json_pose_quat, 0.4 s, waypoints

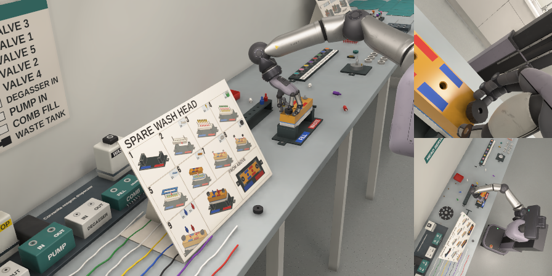R 477 -192 97, 1 0 -100, -100 5 -1, 34, tips 13 16 105, 20 62 105, 5 63 105, -8 33 55. Base. Camera -52 1092 711, 49 -75 -45, -85 -53 -5
{"arm": {"position": [0.477, -0.192, 0.097], "rotation": [0.003, -0.691, 0.723, -0.002], "gripper": 0.034, "thumb": [0.013, 0.016, 0.105], "index": [0.020, 0.062, 0.105], "middle": [0.005, 0.063, 0.105], "ring": [-0.008, 0.033, 0.055]}, "base": [0.000, 0.000, 0.000]}

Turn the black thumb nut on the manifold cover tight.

{"arm": {"position": [0.477, -0.191, 0.098], "rotation": [0.001, -0.953, 0.304, 0.000], "gripper": 0.033, "thumb": [0.012, 0.016, 0.104], "index": [0.020, 0.063, 0.105], "ring": [-0.008, 0.034, 0.055]}}
